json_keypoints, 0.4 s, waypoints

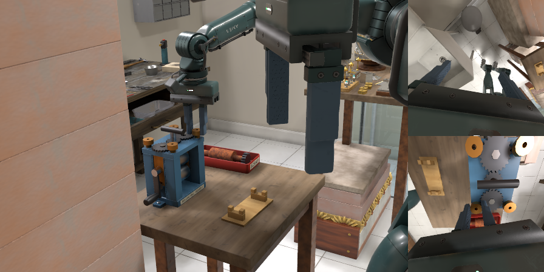R 477 -353 163, 0 0 -100, 88 -47 0, 24. L 455 382 414, 0 0 -100, 0 -100 0, 110. Base. Camera 577 769 561, -10 -93 -35, -99 12 -4
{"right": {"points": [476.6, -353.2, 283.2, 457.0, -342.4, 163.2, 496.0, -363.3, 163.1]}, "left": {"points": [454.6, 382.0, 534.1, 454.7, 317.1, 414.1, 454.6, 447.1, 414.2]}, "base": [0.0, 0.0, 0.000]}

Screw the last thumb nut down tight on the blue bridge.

{"right": {"points": [477.4, -354.0, 283.6, 470.0, -346.6, 163.6, 484.6, -360.7, 163.6]}, "left": {"points": [454.7, 382.0, 534.2, 454.8, 317.0, 414.2, 454.7, 447.0, 414.3]}, "base": [-0.2, 0.0, 0.000]}
